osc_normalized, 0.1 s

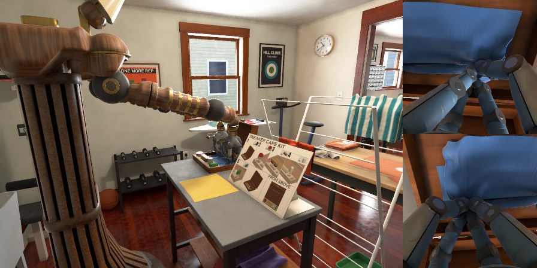R 831 22 38, 1 9 -100, 79 62 6, 0, tips 0 -13 179, 10 -1 183, -3 6 182, -16 0 179. L 848 159 38, -1 -9 -100, -61 79 -6, 9, tips 0 22 178, 3 8 180, 1 -6 182, -10 4 183. Base. Camera -6 -1088 539, 47 86 -22, 87 -49 -3

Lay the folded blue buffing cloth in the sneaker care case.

[0.000, 0.000, 0.000, 0.000, 0.000, 0.000, 0.71, 0.000, -0.078, 0.018, 0.057, -0.001, -0.013, 0.000, 0.043, -0.019, -0.057, -0.001, 0.006, 0.000, 0.000, 0.000, 0.000, 0.000, 0.000, 0.66, 0.000, 0.028, 0.007, 0.082, -0.017, 0.000, 0.000, -0.087, 0.006, -0.101, -0.005, 0.011, 0.000, 0.000, 0.000]
